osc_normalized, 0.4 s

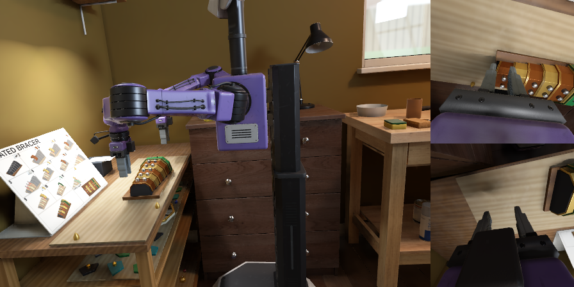R 454 -276 130, 0 0 -100, -9 100 0, 53. L 481 143 111, 0 0 -100, 8 -100 0, 27. Base. Camera -12 1118 444, 15 -96 -24, -99 -13 -8

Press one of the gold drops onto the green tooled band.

[0.000, 0.000, 0.000, 0.000, 0.000, 0.000, -0.13, 0.086, 0.598, -0.089, 0.000, 0.000, 0.000, 0.41, 0.000, 0.000, 0.000]
